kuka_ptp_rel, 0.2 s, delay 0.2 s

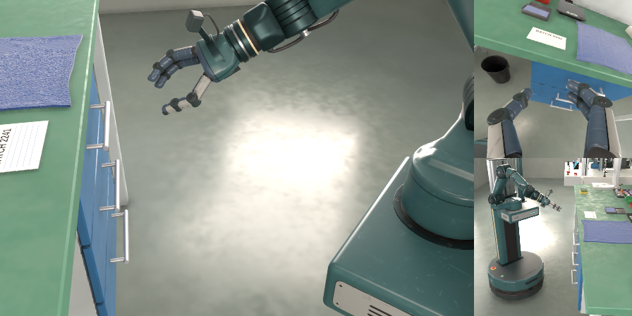R joints 95 -111 20 107 96 24 -41, 489 87 375, 61 61 -51, 78 -56 28, 48, tips 0 -37 122, 10 26 123, -10 26 123. Torso joints 500. Camera 7 592 751, 46 -67 -59, -82 -57 0

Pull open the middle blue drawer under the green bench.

PTP_REL {A1 -1.33, A2 3.33, A3 5.70, A4 -4.00, A5 -3.00, A6 1.69, A7 -6.16}
GRIP(31.7)
SET_thumb({thumb_x 0.0, thumb_y 2.2, thumb_z 0.0})
SET_index({index_x 0.0, index_y -2.1, index_z -0.4})
SET_middle({middle_x 0.0, middle_y -2.1, middle_z -0.4})
